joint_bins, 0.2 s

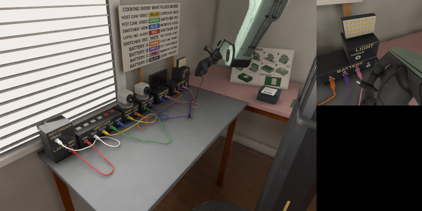R joints 64 32 59 29 -69 -7, 479 -521 143, 24 41 -88, 61 -77 -19, 0, tips 22 43 128, 25 68 130, 8 54 76, -14 52 67. Torso joints 804. Base. Camera 24 727 635, 46 -75 -48, -85 -53 1

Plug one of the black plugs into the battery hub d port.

122 126 135 104 143 182 0 128 128 128 128 128 128 128 128 128 128 128 128 128 128 128 128
